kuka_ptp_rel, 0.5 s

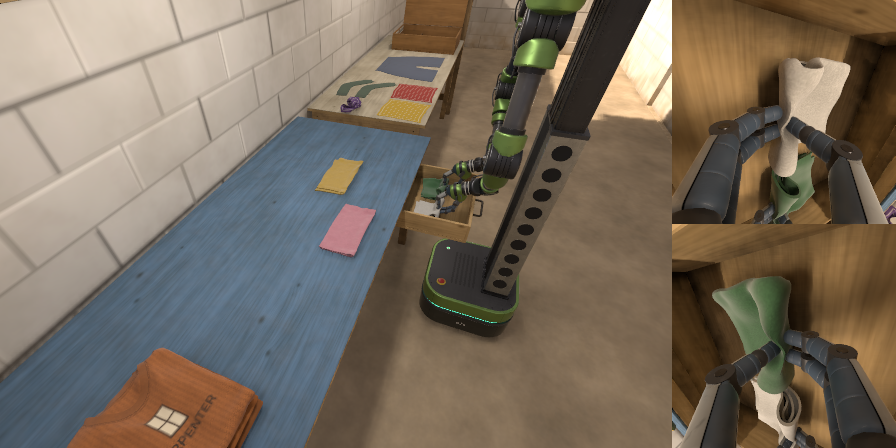R joints -92 -22 73 -71 -77 -52, 241 -82 721, 46 0 -89, -89 0 -46, 2, tips 0 -12 144, 12 8 146, -12 7 145. L joints -92 -25 75 -71 -77 -51, 241 107 722, 45 0 -89, 89 0 45, 3, tips 0 10 143, 12 -10 146, -12 -10 145. Torso joints 751. Base. Camera 211 1416 1725, 29 -69 -67, -93 -38 -2

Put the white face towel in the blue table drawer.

R: PTP_REL {A1 -1.49, A2 2.08, A3 -5.08, A4 0.28, A5 -0.04, A6 3.28}
R: GRIP(0.0)
L: PTP_REL {A1 -2.35, A2 2.11, A3 -4.89, A4 0.87, A5 -0.68, A6 3.29}
L: GRIP(0.0)
